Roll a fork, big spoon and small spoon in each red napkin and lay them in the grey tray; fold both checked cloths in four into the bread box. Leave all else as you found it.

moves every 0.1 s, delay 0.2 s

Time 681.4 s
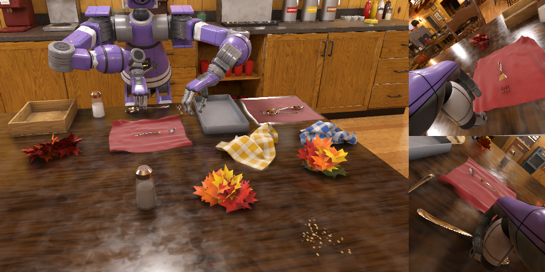C526 R435625564500600500520500402000t517537606i520552608m506544565r490542557e363567555 L490605511488599493586514549031t515477624i521431625m504430625r487430622e534560595

R501492493
R502492490
R502492487e498490500
R503492485e496489499
R503492484e497490500
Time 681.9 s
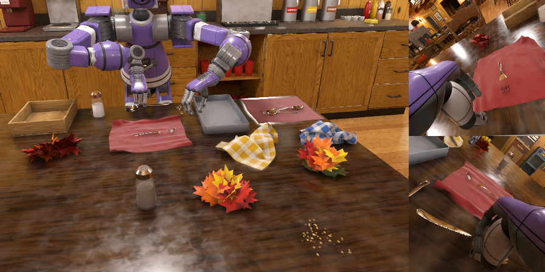C526 R436621561500600500520500402000t518537606i520552608m506544566r490542559e362565554 L490605511488599493586514549031t515477624i521431625m504430625r487430622e534560595

R503493482
R504495479
R504498477
R504499474500499500500
R505500472
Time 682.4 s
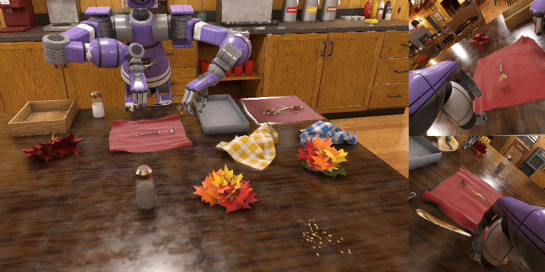C526 R437618551500600500520500402000t518537606i520552608m506544566r490541559e360560554 L490605511488599493586514549031t515477624i521431625m504430625r487430622e534560595

R505501472e498497500
R505501472499499499500e500496500
R505501472e500495499
R505501472500499500500
R505500472
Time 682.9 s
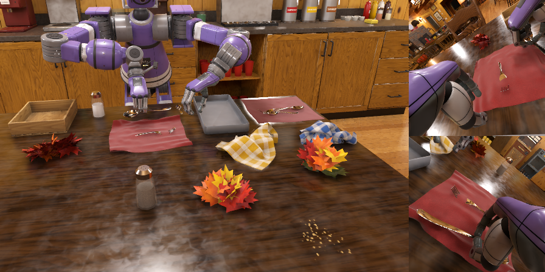C526 R440618537500600500522499402000t518537606i520552608m506544566r490542559e359559555 L490605511488599493586514549031t515477624i521431625m504430625r487430622e534560595

R505500472
R505501473
R504502477499499499500
R504503480
R503505483
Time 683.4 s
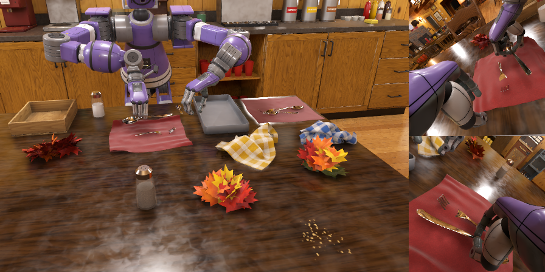C526 R442619522500600500523500403000t518537606i520552608m506544566r490542559e362558554 L490605511488599493586514549031t515477624i521431625m504430625r487430622e534560595

R502507486500500500500e506500499
R502507489
R502506491
R501506493
R500504495
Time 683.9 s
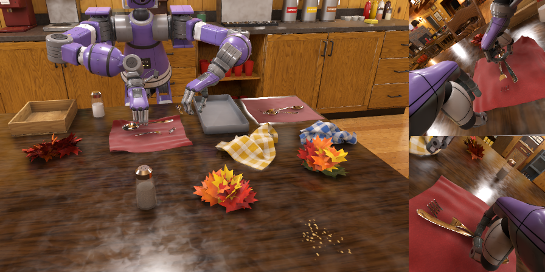C526 R444622514500600500524500403000t518537606i520552608m506544566r490542559e364559553 L490605511488599493586514549031t515477624i521431625m504430625r487430622e534560595

hold
hold
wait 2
R500501500500501500500
R500502500500502500500
R501503500500502500500
